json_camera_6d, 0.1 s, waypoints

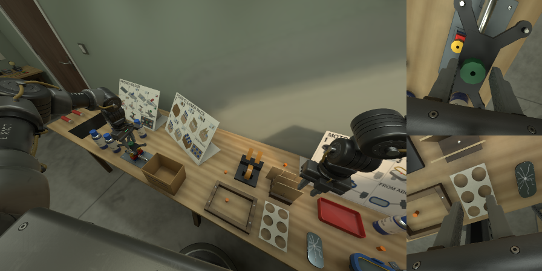R 372 193 491, 0 70 71, 83 40 -39, 31. L -413 44 778, 0 71 71, -33 67 -67, 42. Base. Camera 728, 0 -70 -71
{"right": {"position": [0.372, 0.193, 0.491], "rotation": [0.558, -0.595, 0.579, 0.830, 0.396, -0.393], "gripper": 0.031}, "left": {"position": [-0.413, 0.044, 0.778], "rotation": [0.944, 0.235, -0.231, -0.330, 0.669, -0.667], "gripper": 0.042}, "base": [0.000, 0.000, 0.000]}

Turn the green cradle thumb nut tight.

{"right": {"position": [0.372, 0.194, 0.491], "rotation": [0.562, -0.591, 0.579, 0.827, 0.401, -0.395], "gripper": 0.031}, "left": {"position": [-0.414, 0.043, 0.777], "rotation": [0.991, -0.092, 0.097, 0.134, 0.702, -0.700], "gripper": 0.042}, "base": [0.000, 0.000, -0.001]}
